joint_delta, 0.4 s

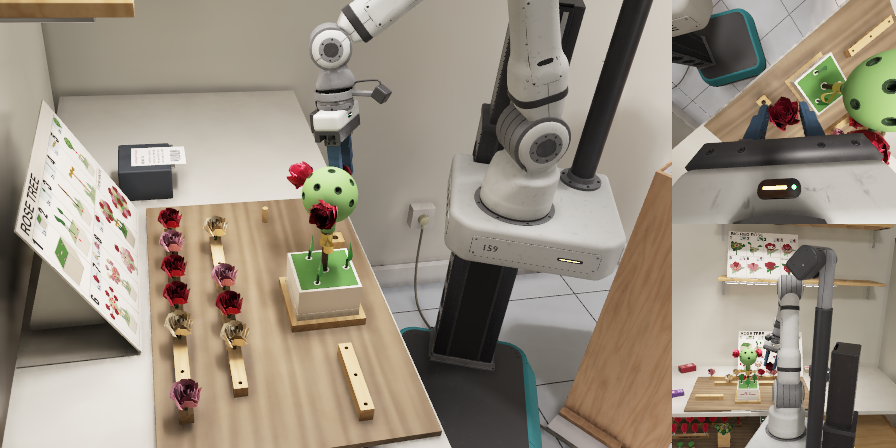R joints 68 10 120 16 58 -158, 253 -341 220, 17 20 -96, 97 -18 13, 43. Torso joints 487. Base. Camera 1344 -228 870, -82 -9 -57, -16 98 8

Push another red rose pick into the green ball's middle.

R391385584373441563490
